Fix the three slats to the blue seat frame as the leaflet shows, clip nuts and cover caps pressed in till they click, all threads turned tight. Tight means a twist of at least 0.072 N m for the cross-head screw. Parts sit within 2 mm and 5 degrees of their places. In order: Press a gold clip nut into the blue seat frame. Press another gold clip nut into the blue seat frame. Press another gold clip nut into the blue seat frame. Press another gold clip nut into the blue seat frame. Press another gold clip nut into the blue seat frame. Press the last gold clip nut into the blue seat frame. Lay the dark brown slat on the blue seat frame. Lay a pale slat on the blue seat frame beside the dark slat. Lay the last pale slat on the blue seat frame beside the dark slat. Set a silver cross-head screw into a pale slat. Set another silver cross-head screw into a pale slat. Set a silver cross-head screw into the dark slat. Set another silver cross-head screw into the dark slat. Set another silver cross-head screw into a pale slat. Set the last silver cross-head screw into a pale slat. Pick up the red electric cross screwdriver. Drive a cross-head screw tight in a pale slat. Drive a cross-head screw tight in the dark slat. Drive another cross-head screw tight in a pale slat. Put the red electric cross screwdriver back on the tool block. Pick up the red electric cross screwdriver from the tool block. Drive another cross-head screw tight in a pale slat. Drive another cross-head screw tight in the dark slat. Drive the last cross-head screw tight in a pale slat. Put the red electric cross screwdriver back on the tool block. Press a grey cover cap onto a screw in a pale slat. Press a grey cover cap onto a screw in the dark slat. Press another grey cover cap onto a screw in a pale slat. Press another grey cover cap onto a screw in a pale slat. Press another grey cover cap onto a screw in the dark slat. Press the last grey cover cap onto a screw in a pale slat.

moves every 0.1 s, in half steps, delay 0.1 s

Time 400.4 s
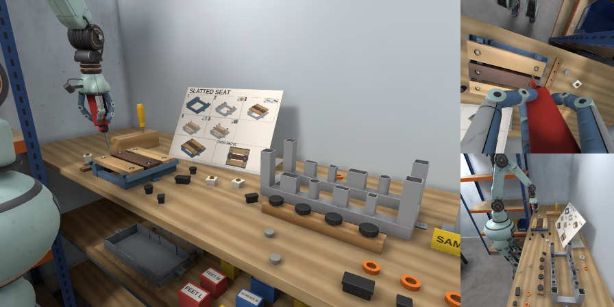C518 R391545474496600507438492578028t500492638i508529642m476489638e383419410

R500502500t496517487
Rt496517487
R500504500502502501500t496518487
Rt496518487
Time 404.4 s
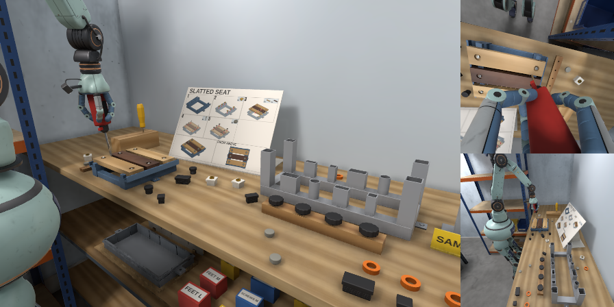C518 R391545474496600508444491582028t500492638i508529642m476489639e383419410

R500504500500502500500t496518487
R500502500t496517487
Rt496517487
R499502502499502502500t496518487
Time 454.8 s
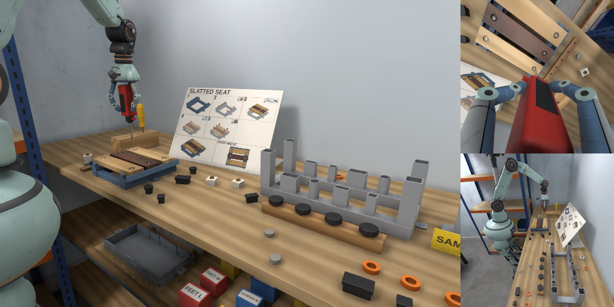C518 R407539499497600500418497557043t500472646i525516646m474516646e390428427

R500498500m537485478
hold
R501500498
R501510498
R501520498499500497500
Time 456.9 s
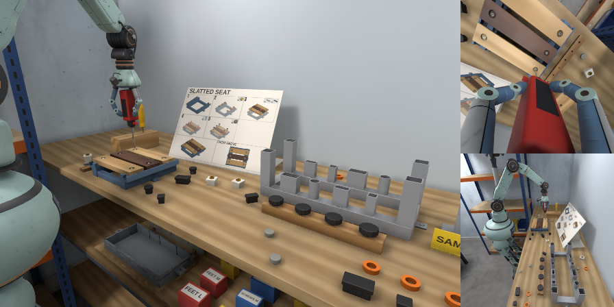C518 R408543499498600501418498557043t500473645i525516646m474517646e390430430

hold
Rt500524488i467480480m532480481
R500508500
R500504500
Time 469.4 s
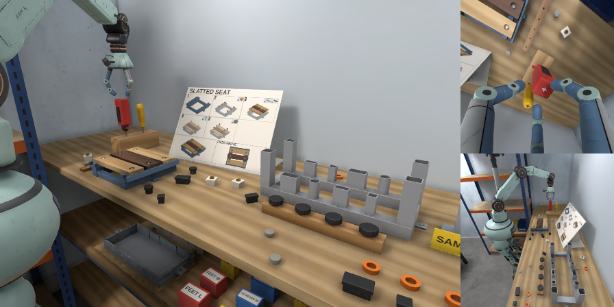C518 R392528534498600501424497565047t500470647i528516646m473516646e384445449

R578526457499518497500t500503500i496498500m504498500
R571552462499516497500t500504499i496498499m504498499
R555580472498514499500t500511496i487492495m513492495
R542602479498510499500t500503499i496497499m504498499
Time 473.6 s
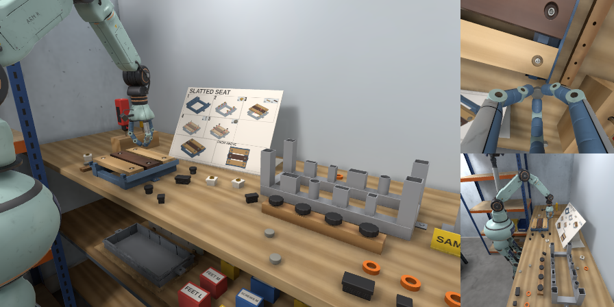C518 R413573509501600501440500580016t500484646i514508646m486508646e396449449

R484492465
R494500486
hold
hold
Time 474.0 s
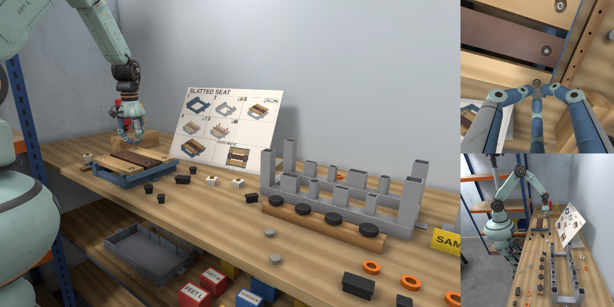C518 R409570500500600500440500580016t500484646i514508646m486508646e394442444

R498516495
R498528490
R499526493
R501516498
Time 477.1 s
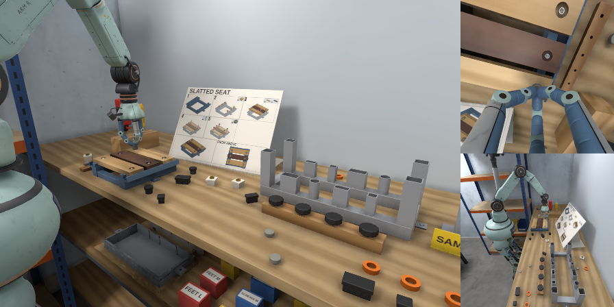C518 R408572498500600500440500580002t500491645i507504645m492505645e394443444

R500516500t500499501i500500501m499500501
R500518500t500498501i503502502m497502502
R499522502t500501499i499500500m501500500
R499522502t500505498i496498498m504498498
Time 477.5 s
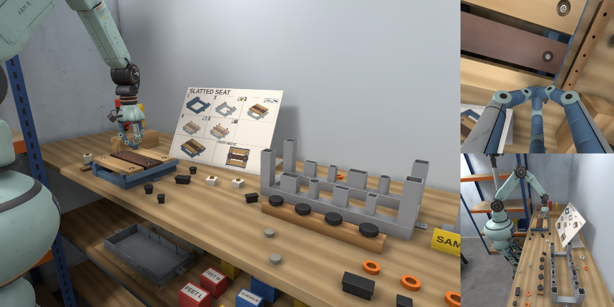C518 R408573498500600500440500580000t500490645i506503643m493503643e394443445

Rt500506497i494497497m506497497
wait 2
R499508502t500504499i496499499m504498499
R499494502t500495501i505504502m495503502
R502476510502506501500t500485502i515509503m485509503
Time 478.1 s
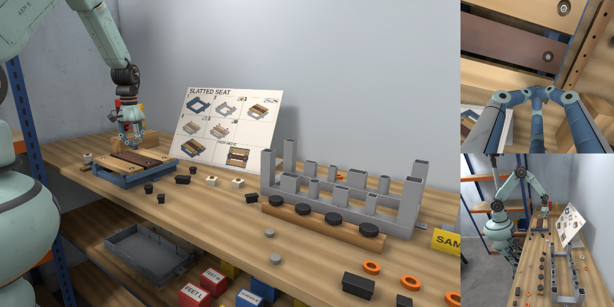C518 R408573498500600500440500580000t500491645i506503643m494503643e394443445

R506456519504514500500t500482502i517511503m483511503
R511436535507530499500
R515422550512544499500
R518424561514550498500
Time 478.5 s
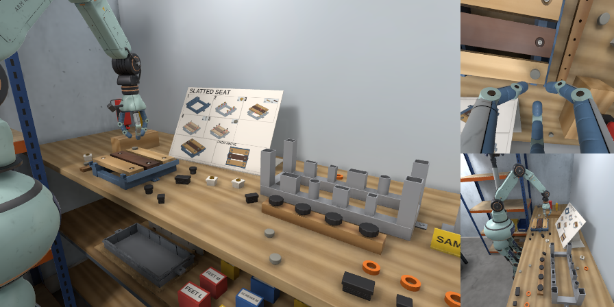C518 R410562504501600504454497589036t500473647i522513647m478513647e394440442

R520436566516554499500
R522456572517560502500i501500500
R526472578520564505500
R527488588523570507500
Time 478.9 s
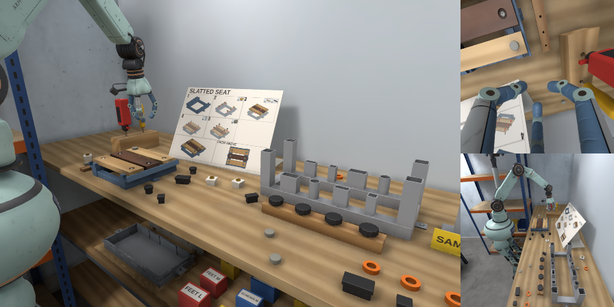C518 R416549522505599516501484599040t500472647i524514647m476514647e394440441

R529496593524576510500
R528502595527576514500
R529508593529574514500
R530522591529572517500
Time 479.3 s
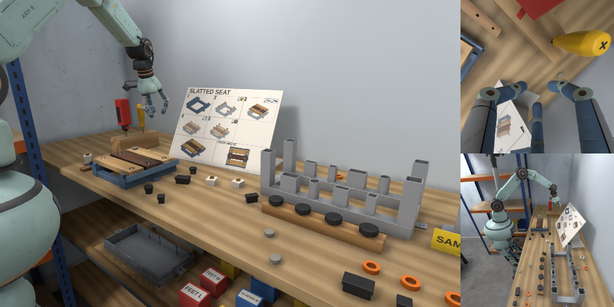C518 R422549540508595529549471582040t500472647i524514647m476514647e395446447

R527540588529568519500
R526566582526562520500
R523586579526556520500
R520592571524548519500
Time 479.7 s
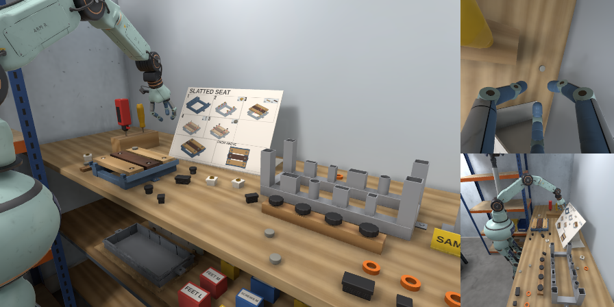C518 R428559558512590541585469543040t500472647i524514647m476514647e398460457

R518588561520540517500
R513572545513526509500
R510550530507512504500
R503524515
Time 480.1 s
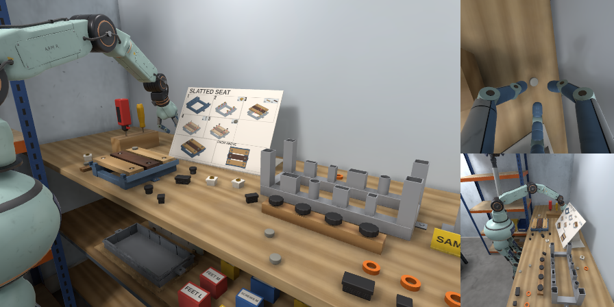C518 R431575570515586548595474517040t500472647i524514647m476514647e400480465

R501510503
R500502500502500501500
hold
hold
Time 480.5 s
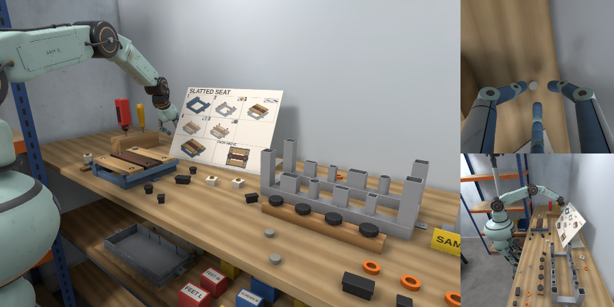C518 R432577572514586549596475515040t500472647i524514647m476514647e401484466

R504512506
R506526514
R508536520
R508536520
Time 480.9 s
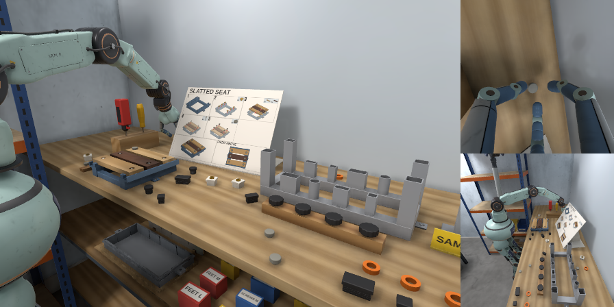C518 R433582574514586549596475516040t500472647i524514647m476514647e401492468

R506528514
R504518511
R502508505
hold
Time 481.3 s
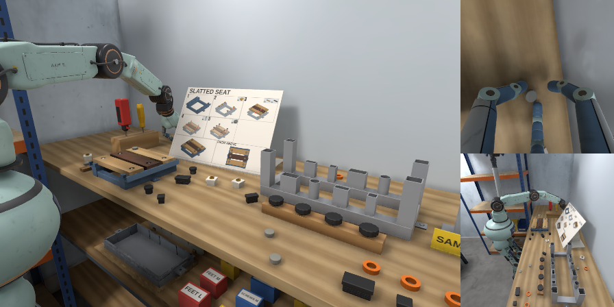C518 R434586576514586549596475515040t500473647i524514647m476514647e401499469

Rt500499500
Rt500512500i489494500m511493500
hold
Rt500511500i489494500m510494500
Rt500503498i495497497m505497497
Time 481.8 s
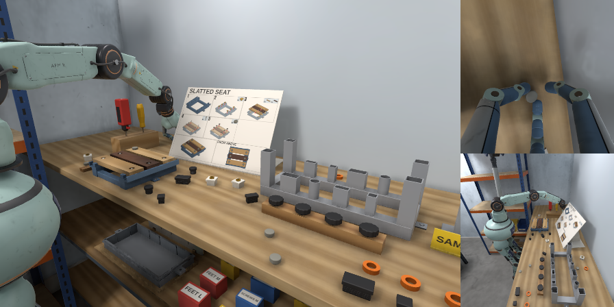C518 R434586576514586549596475515024t500481647i518510647m483511647e401499469

Rt500505496i494496495m508494494
Rt500507495i493496494m510491492
Rt500508496m508491495
Rt500509496i496498498
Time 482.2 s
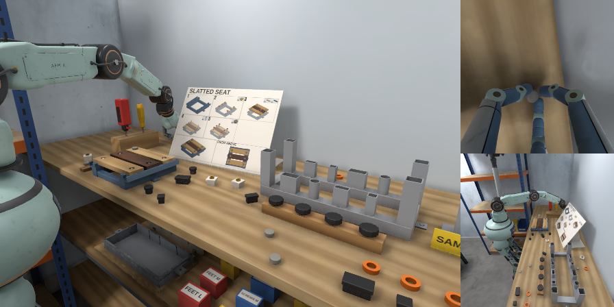C518 R434586576514586549596475515014t500482646i509505642m487511645e401499469

Rt500509497i498499500m505490497
hold
Rt500508497m506489496
hold
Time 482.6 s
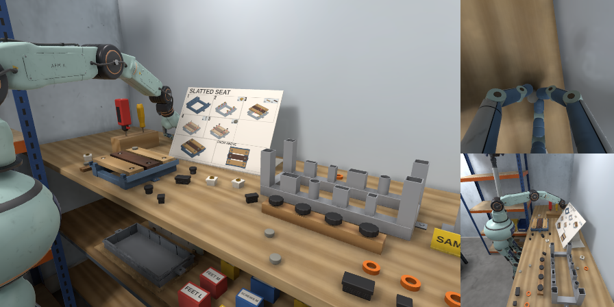C518 R434586576514586549596475515012t500483646i506504641m486512646e401499469

hold
R497484492
R493464478498498499500m507488495
R487436460496492498500
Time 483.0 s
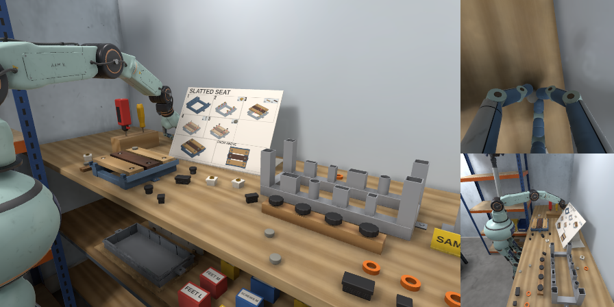C518 R434585576514586549596475515012t500483646i506503642m486511646e401497468

R482418444494482499500
R479406435491474500500
R477414430491468500500
R474430422488462501500
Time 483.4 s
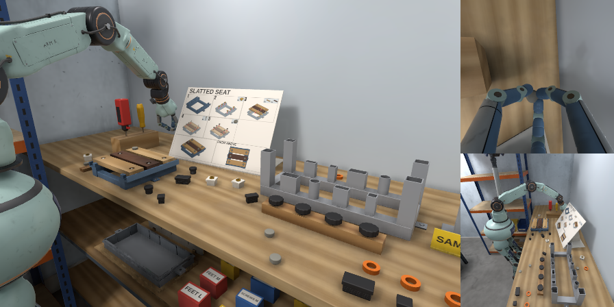C518 R429567563509588547592475530012t500483646i506503642m486511646e401467459

R472448414488458501500
R466470407490454502500m506488495
R464486399492448503500
R462496389494442504500
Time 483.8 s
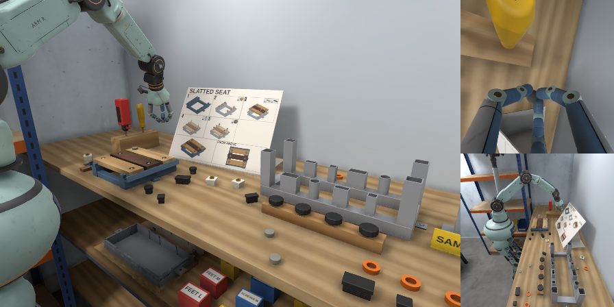C518 R423558547497590543580477555012t500483646i506503642m486511646e401453451

R459500381496440504500
R459500378499438506500
R457500377501438507500
R458504380504438509500
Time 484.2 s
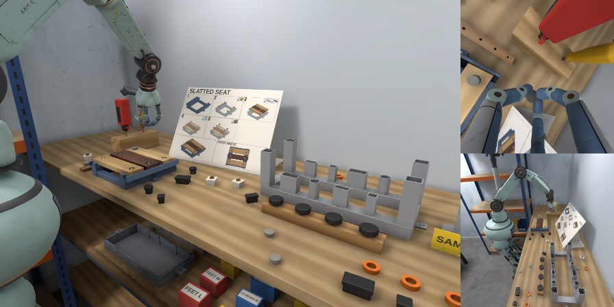C518 R413557518476591534546480586012t500483646i506503642m485510646e402440438

R460512384506440510500
R467530402506450510500
R474546424507462508500
R480552452505474507500
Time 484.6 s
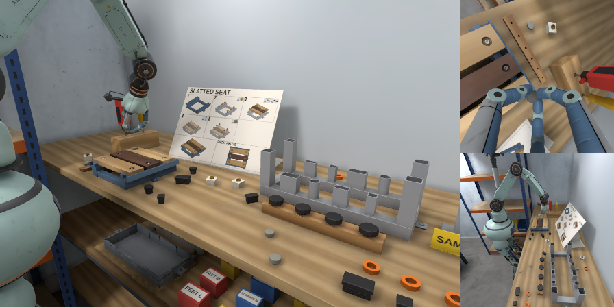C518 R404561495459587526511476597012t500483646i506503642m485510646e405437433

R483544476503486504500
R490526488
R497508496500498500500
hold
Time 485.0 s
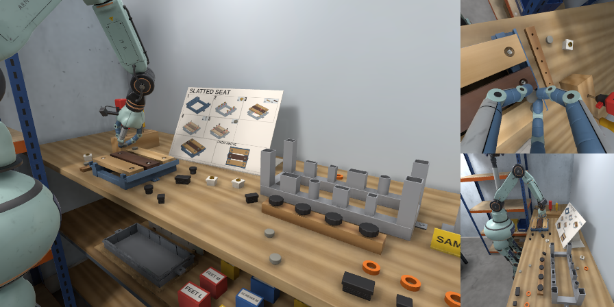C518 R401569490455586524502474597012t500483646i506503642m485510646e407440436

hold
R493510492
R484518483
R482520482
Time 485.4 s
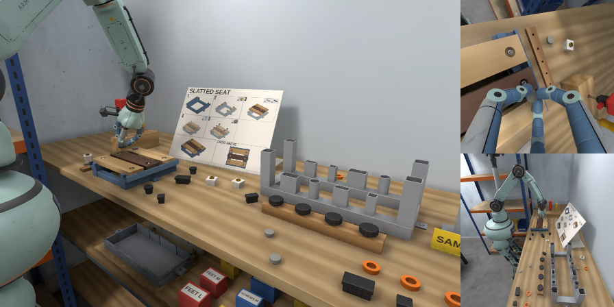C518 R400570489455586524502475597012t500483646i506503642m485510646e407441436

R487518487
R494516495t501508496m506488495
R498512499
hold
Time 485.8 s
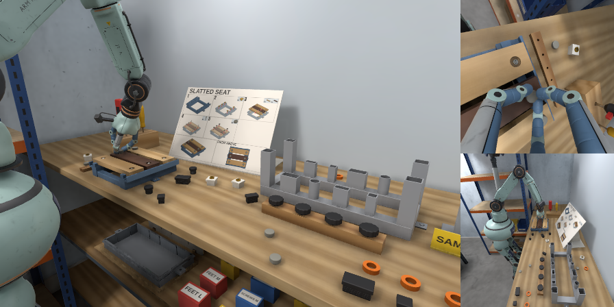C518 R398573487455586524502475597012t500483646i506503642m485510646e407442437

R500506500t501505498m506493496
R500504500t500502500m502496499
Rt500498500i501501500m499500500
R500500500t500496500i503502500m497500500
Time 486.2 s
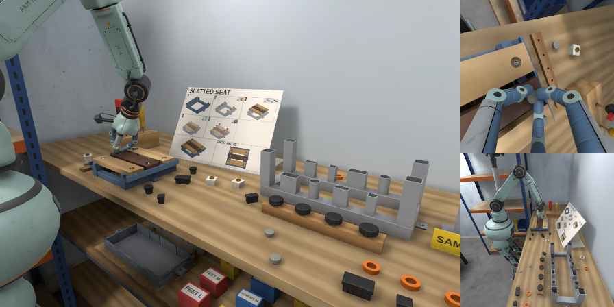C518 R398573486455586524502475597012t500484645i506503642m485512647e407442437

R500496500t500494501i505503501m495501500
R500492500t500489501i512507503m491502500
R500490500498500499500i513507504m493502500
R500488500494500490500t500495500i511506503m496501500
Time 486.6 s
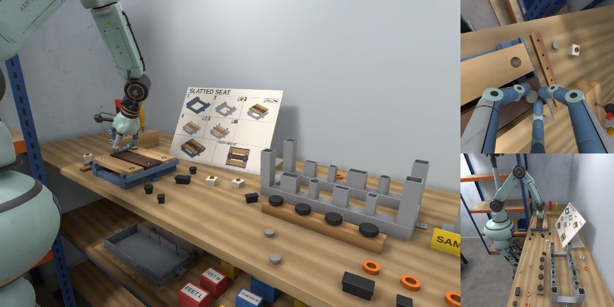C518 R398573486455586523502475597023t500477646i511506643m480513647e407441437

R500488500490498479500t500506501i499499503m505496500
R498492499488500476500t500511501i493496502m510494500
R498496499487500473500t500511500i491495501m510494500
R500500500487500473500t500508500i495497500m510494500
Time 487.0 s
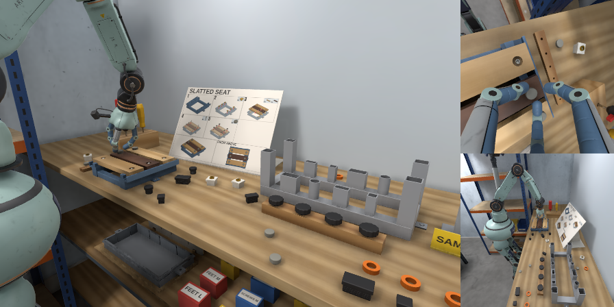C518 R398571486467593517499482598023t500480647i515509647m482510647e400437435

R499500502487500473500t500506500i496498500m505497500
R500500500486500475500t500501499i498499499m502499499
R500500500487500473500t500505498i493496497m505497497
R502500501485500472500t500501500i499499500m501500500
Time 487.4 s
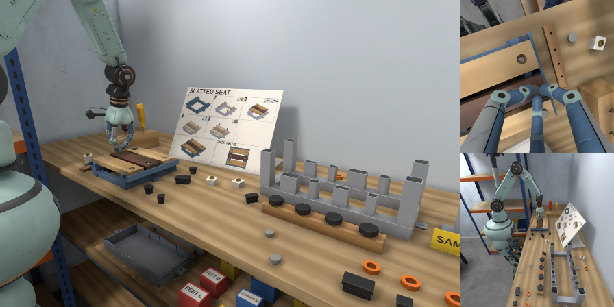C518 R398571486483598508496491600010t500487647i511506647m489507647e395436436

R502500501486502475500t500504499i496498498m504498498
R502500501493502483500t500505498i494497497m507496497
Rt500500501i502501501m499500501
Ri503502502
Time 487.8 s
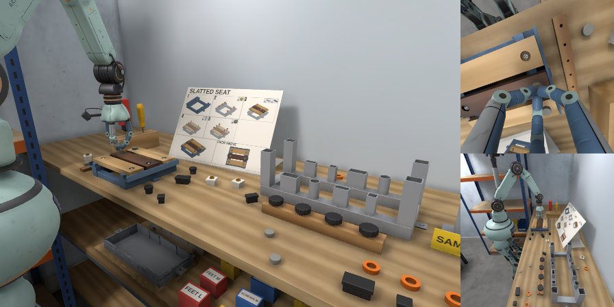C518 R399571486500600500496500600002t500490645i507504645m493504645e390436438

R501502498
Rt500499500
R500504500
R500506500
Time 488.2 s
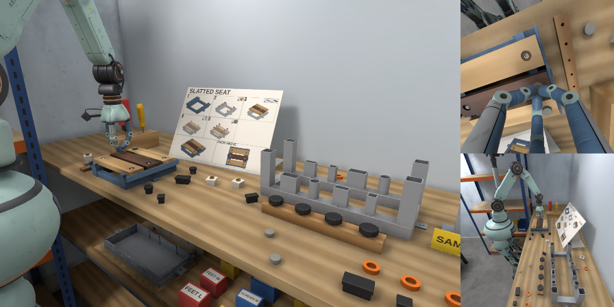C518 R399571486500600500496500600006t500489647i509506647m490505646e390436438

R500510500
R500514500
R500516500
R501522498
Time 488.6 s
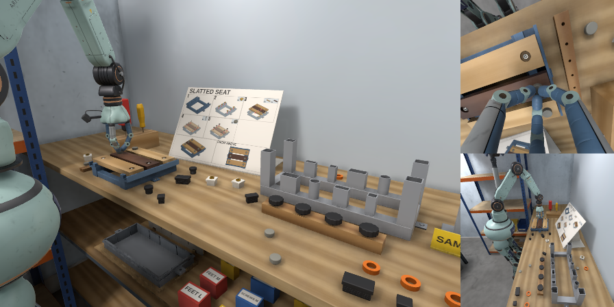C518 R399572486500600500496500600006t500488646i509505645m490506647e390437439

R501526498i502501502
Ri502502502
Rt500501500i503503503m501501500
Rt500504498i498500500m505498498
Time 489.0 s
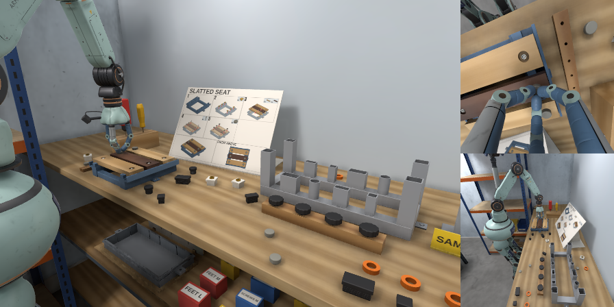C518 R399573486500600501496499600006t500488646i509504644m490505646e390437440

Rt500507497i494498498m509496496
R502520496t500508496i493497497m511495495
R502508496t500502498i499500499m505498497
R496496498t500491501i510506503m494503501
R487488500t500484502i516509504m487506502
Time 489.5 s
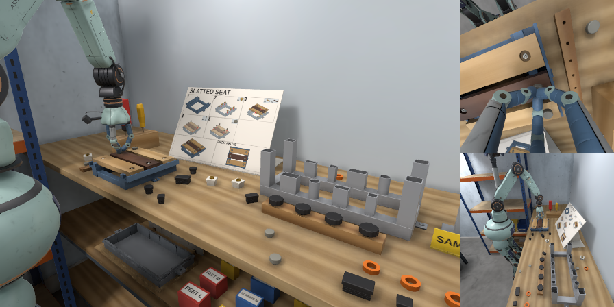C518 R399573486500600500496500600002t500491645i506504643m491506645e390437439

R473484504t500485502i515509503m486507501
R447488511500502500500t500491501m490505501
R422498517500504500500
R398504520500504500500m499501500
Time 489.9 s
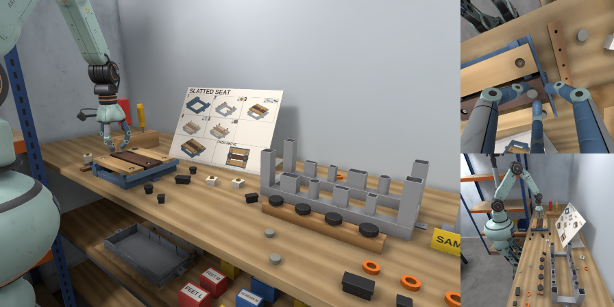C518 R391570488500600500497500600034t500475647i521513646m478513646e384436439

R391508521499504502500
R398512520499504502500
R415518517500504500500
R445526510
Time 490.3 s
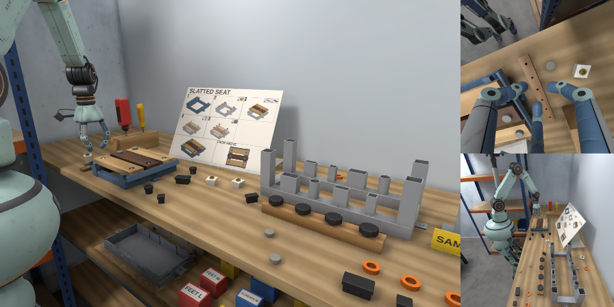C518 R371572492500600499500501600036t500474647i522513646m478513646e376438443

R473528504
R492518503
hold
R500500500
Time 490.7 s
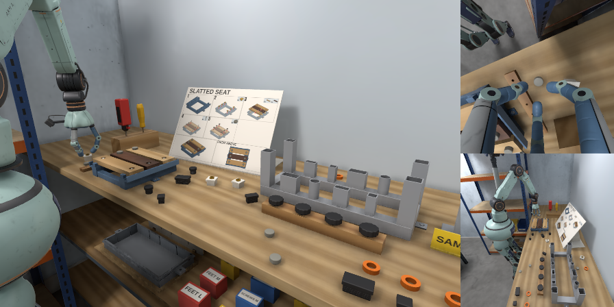C518 R363577493501600499501501600036t500474647i522513646m478513646e371442447

hold
R500504500
R497526501
R496548503
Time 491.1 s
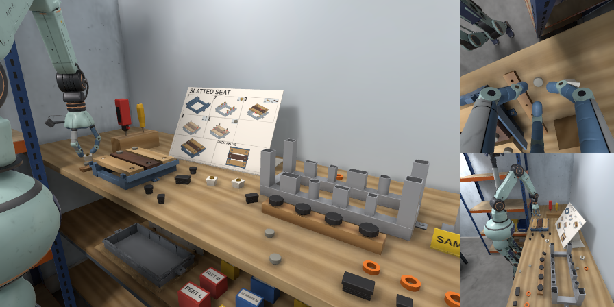C518 R363579493500600500501500600036t500474647i522513646m478513646e371443448

R496548503
R499536502
R500520500
hold
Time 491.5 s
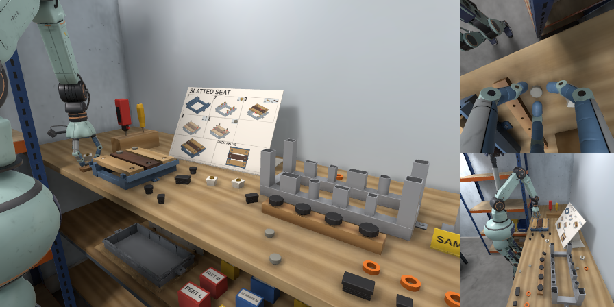C518 R363587494500600499501501600036t500474647i522513646m478513646e371448452

hold
Rt500506500i496497500m505497500
Rt500512500i491494500m510494500
Rt500512500i491494500m510494500
Rt500506500i494497500m504497500
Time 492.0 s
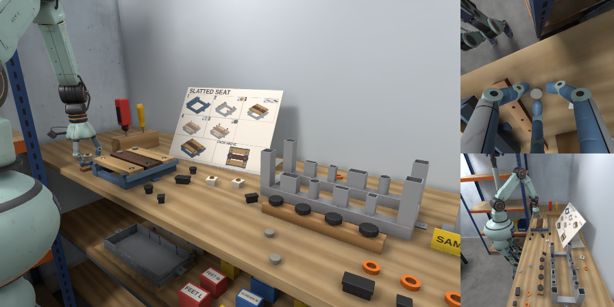C518 R363587494500600500501500600027t500479647i519511646m481511647e371448453

Rt500501500i498499500
Rt500504498i496498498m505497498
Rt500507496i492495495m509495495
Rt500510495i489493494m512493493
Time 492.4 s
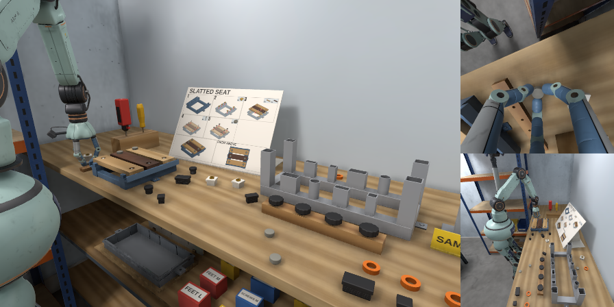C518 R363587494500600500501500600017t500485647i515509647m485508647e371448453

hold
Rm511494494
hold
hold
R501484498
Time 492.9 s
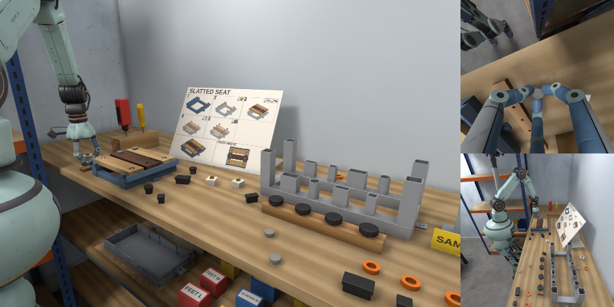C518 R363587494500600500501500600015t500486646i515508646m486508646e371448453

R507466495
R528452480
R551446465
R574450450
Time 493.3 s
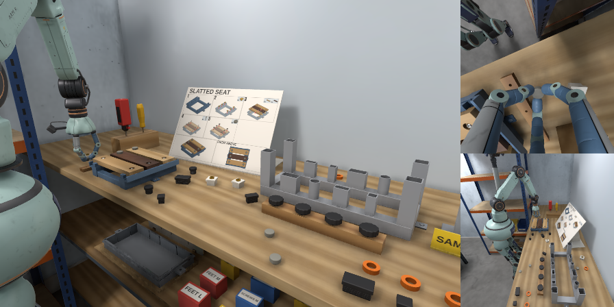C518 R365581492500600500500500600015t500486646i515508646m486508646e372443448

R588456441
R588464441
R578474448
R555488463
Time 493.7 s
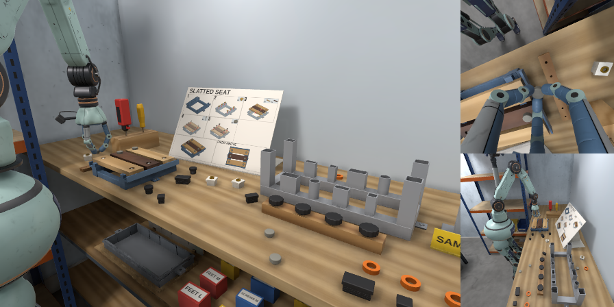C518 R382571480500600500501500600015t500486646i515508646m486508646e382433436

R532500480
R515502492
hold
R500500500
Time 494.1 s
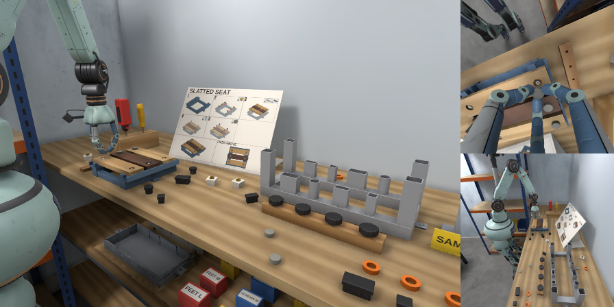C518 R391570475500600500500500600015t500486646i515508646m487508646e386431433

hold
R498502499
R495514497
R490524497
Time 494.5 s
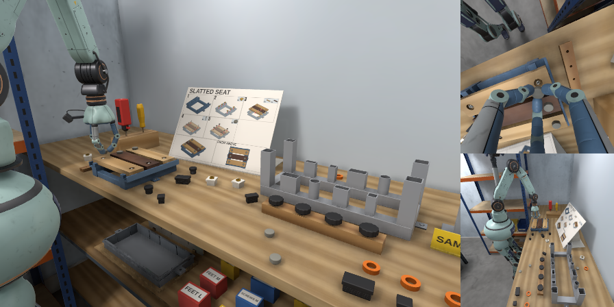C518 R391570474501600500501500600015t500486646i515508646m486508646e386432433

R492522498
R496516498
R500508500
R500506500t500506497i492496496m507496497
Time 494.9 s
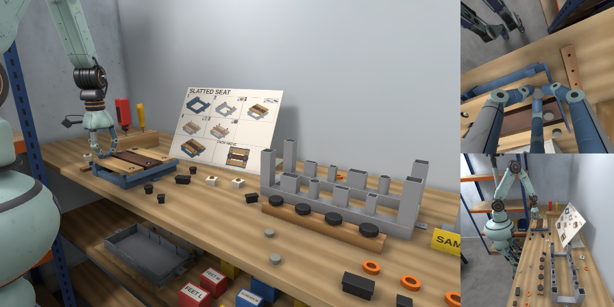C518 R389574474501600500501500600015t500486646i515508646m487508646e386433436

Rt500502499i497499499m503499499
Rt500499500i501501500m499501500
R500504500t500497500i503502500m497502500
Rt500495500i504503500m496503500
Rt500492500i505503500m495503500
